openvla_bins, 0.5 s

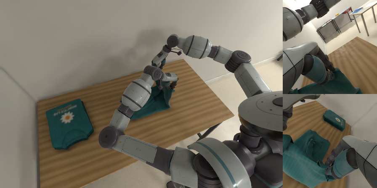R 135 -194 1175, 5 56 83, -92 36 -19, 0, tips 21 43 154, 30 64 155, 7 63 154. L 217 -51 1071, 17 51 84, -90 43 -8, 0, tips 22 -45 153, 31 -64 155, 7 -65 154. Base. Camera 1080, 3 -59 -81

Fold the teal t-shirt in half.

118 131 125 129 131 126 0 128 128 128 128 128 128 128 128 128 119 131 126 130 129 127 0 128 128 128 128 128 128 128 128 128 128 128 128
